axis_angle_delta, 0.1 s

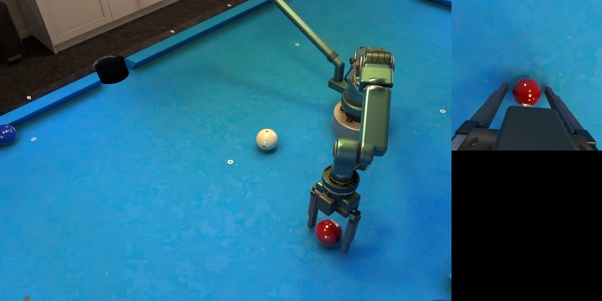R 359 186 23, 10 0 -100, 0 -100 0, 80. Camera 850 514 815, -44 -59 -68, -75 65 -8

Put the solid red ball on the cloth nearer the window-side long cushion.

position: 0.0 0.0 -0.1; gripper: 5.5
